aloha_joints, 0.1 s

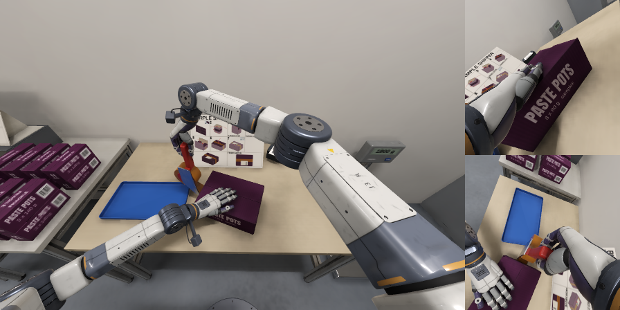R joints 91 -10 -85 48 97 -75 -9, 570 170 291, -20 -22 -95, 34 90 -28, 18, tips 14 34 124, 21 66 125, 4 68 125, -13 61 122, -28 63 109. L joints 17 42 -52 113 34 -32 6, 452 56 55, 22 -27 -94, -60 72 -35, 30, tips 55 -104 74, 27 -143 97, 4 -154 101, -18 -145 97, -40 -123 85. Torso joints 752. Base. Head 0 43. Camera 132 0 689, 73 0 -68, 0 -100 0
[0.297, 0.738, -0.911, 1.976, 0.593, -0.550, 0.101, 0.31, 0.055, -0.104, 0.074, 0.027, -0.143, 0.097, 0.004, -0.154, 0.101, -0.018, -0.145, 0.097, -0.040, -0.123, 0.085, 1.591, -0.174, -1.482, 0.835, 1.695, -1.310, -0.166, 0.19, 0.014, 0.034, 0.124, 0.021, 0.066, 0.125, 0.004, 0.068, 0.125, -0.013, 0.061, 0.122, -0.028, 0.063, 0.109, 0.752, 0.000, 0.000, 0.000, 0.000, 0.749]

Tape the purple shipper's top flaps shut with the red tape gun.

[0.317, 0.726, -0.929, 1.960, 0.604, -0.610, 0.102, 0.15, 0.056, -0.104, 0.074, 0.027, -0.139, 0.101, 0.004, -0.140, 0.114, -0.018, -0.141, 0.101, -0.040, -0.122, 0.086, 1.609, -0.254, -1.494, 0.694, 1.708, -1.397, -0.216, 0.04, 0.019, 0.064, 0.110, 0.020, 0.046, 0.118, 0.004, 0.053, 0.119, -0.013, 0.061, 0.122, -0.028, 0.063, 0.109, 0.751, 0.000, 0.000, 0.000, 0.002, 0.749]
